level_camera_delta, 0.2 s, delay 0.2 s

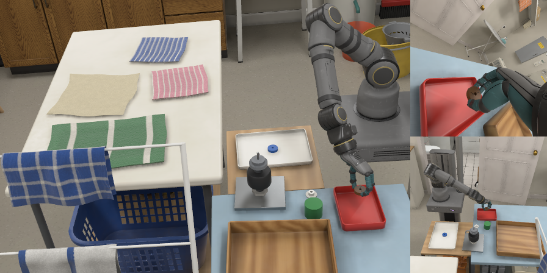R 325 1139 1244, -4 99 -11, 58 -7 -81, 25, tips 12 21 104, 19 59 105, 3 58 105. Base. Camera 1221, -6 59 80, 100 10 0

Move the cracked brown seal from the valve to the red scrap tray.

R498528491500500500485t502514497i499490498m500496499 B500500500
